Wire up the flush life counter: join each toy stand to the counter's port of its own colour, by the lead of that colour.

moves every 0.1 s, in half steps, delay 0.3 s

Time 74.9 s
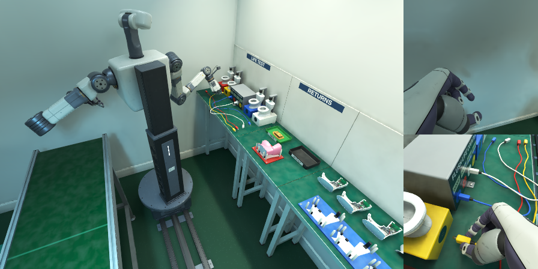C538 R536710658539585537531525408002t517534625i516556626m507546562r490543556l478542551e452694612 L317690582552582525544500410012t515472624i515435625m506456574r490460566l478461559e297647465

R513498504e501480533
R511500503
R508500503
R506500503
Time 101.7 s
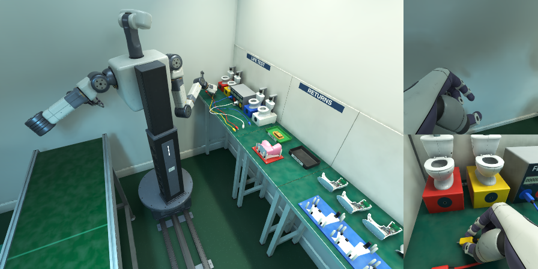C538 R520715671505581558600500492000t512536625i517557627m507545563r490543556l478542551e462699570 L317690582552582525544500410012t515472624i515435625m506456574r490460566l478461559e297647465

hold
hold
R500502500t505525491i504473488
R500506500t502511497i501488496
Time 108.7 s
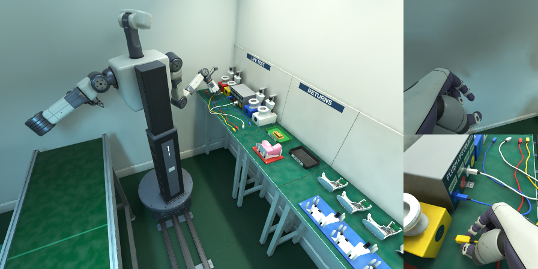C538 R535711657545579540536526410002t516534624i516557626m507545563r490543556l478542551e453697602 L317690582552582525544500410012t515472624i515435625m506456574r490460566l478461559e297647465

R514496511501518499500
R520496514501522499500
R517498514500520500500
R515500510500514500500
R514498506
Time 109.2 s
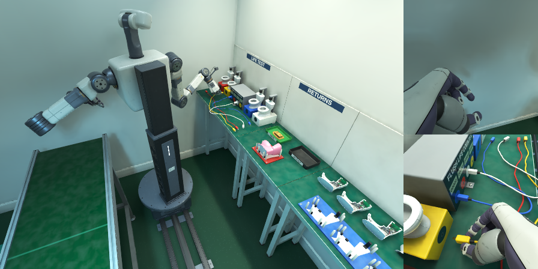C538 R536711657548579539531526409002t516534624i516557626m507545563r490543556l478542551e454696605 L317690582552582525544500410012t515472624i515435625m506456574r490460566l478461559e297647465

R510500501
R508498503
R506500503
R506500503
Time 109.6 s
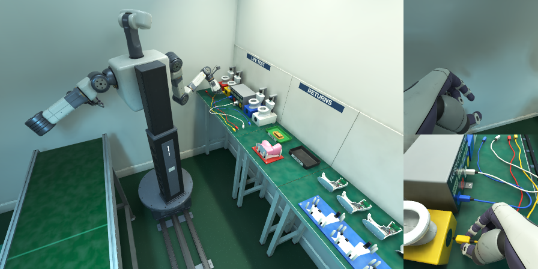C538 R539710659551579534522526406002t516534624i516557626m507545563r490543556l478542551e456694611 L317690582552582525544500410012t515472624i515435625m506456574r490460566l478461559e297647465

R506500503500502500500
R508500503501504501500
R510500504500506503500
R508502506500508503500t504516495i503484494
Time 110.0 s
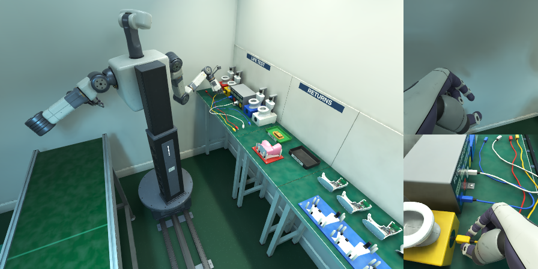C538 R540710660551579534522526406002t516534624i516557626m507545563r490543556l478542551e457694611 L317690582552582525544500410012t515472624i515435625m506456574r490460566l478461559e297647465

R508500506499506501500t505518493i504481492
Rt505521492i504479491
Rt505522491i502475488
Rt506524490i502472486
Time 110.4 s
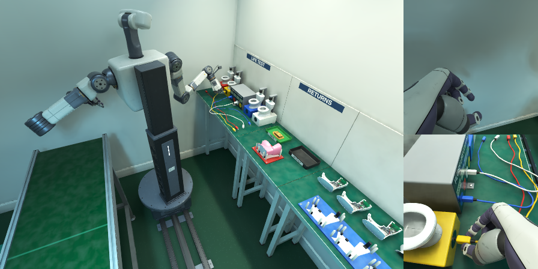C538 R541710660551580532518526405001t514534624i516557626m507545563r490543556l478542551e458693614 L316690582552582525544500410012t515472624i515435625m506456574r490460566l478461559e297647465

R504502501t507525490
R504502501500502500500t509532485i506466481
R507500501500506500500t509534483i507465480
R508500503499510501500i508465480e497488525
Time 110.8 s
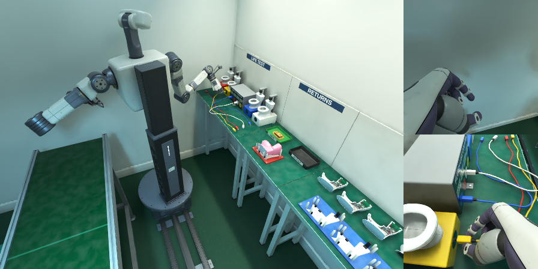C538 R542710660551580531517526405000t514535624i517557626m507545563r490543556l478542551e458692614 L317690582552582525544500410012t515472624i515435625m506456574r490460566l478461559e297647465

R510502504500512503500e494482534
R511502509500512503500e497482534
R514502509500512503500
R516502507499512501500
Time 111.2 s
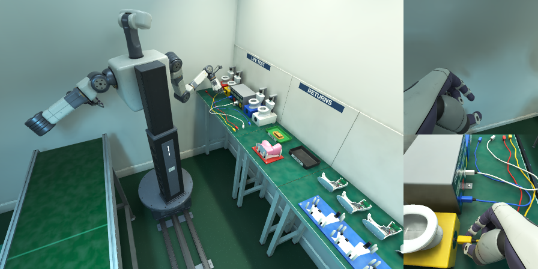C538 R542710660552580529514525404000t513536624i516556626m507545563r490543556l478542551e458692616 L316690582552582525544500410012t515472624i515435625m506456574r490460566l478461559e297647465

R518502507499512501500t512533484e508482528
R520504509499510501500e504480533
R523504511499510501500e505478534
R524504510500508500500t508532484i508463479e510482527
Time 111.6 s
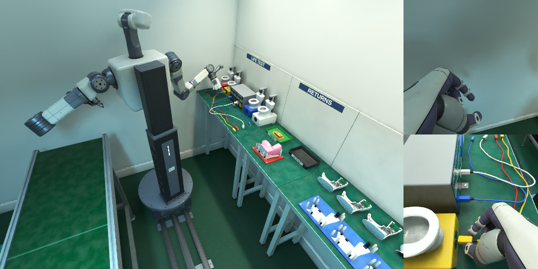C538 R542710661552582524505525403000t512536623i516557626m507545563r490543556l478542551e458689621 L316690582552582525544500410012t515472624i515435625m506456574r490460566l478461559e297647465

hold
hold
hold
R506502506500500500500
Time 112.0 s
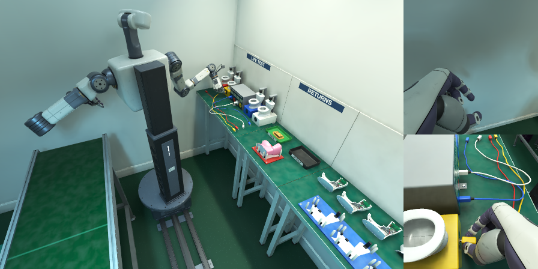C538 R544710662553583520498524403000t512537623i516557626m507545563r490543556l478542551e458685627 L316690582552582525544500410012t515472624i515435625m506456574r490460566l478461559e297647465

hold
hold
R500502500501486496500t510530486i507464480
R492500494504476493500t510528487i507466482
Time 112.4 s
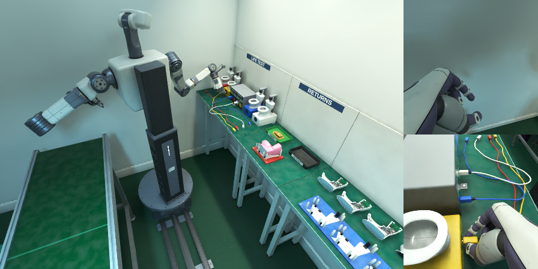C538 R545710662553583519498524403000t510538623i516557626m507545563r490543556l478542551e458685627 L316690582552582525544500410012t515472624i515435625m506456574r490460566l478461559e297647465

R470502484504470493500t509527488i506468483
R451500478503474494500t508527488i506469484
R444500477501478496500t505527488i505470485
R458496483503484494500t506523490i505473487
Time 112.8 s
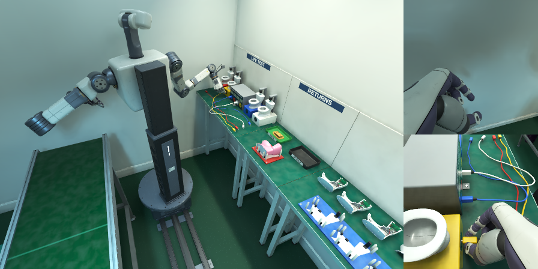C538 R545710662553581524505525403000t511537623i516557626m507545563r490543556l478542551e456687625 L317690582552582525544500410012t515472624i515435625m506456574r490460566l478461559e297647465

R480500489500490497500t504515495i503481492l500500499
Rt504511497i502486495
hold
Rt503513496l501500500
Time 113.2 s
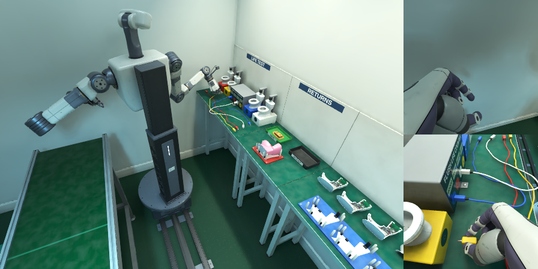C538 R536710658551579533520527406000t512536623i516557626m507545563r490543556l478542551e447692615 L316690582552582525544500410012t515472624i515435625m506456574r490460566l478461559e297647465

hold
hold
hold
R500502503
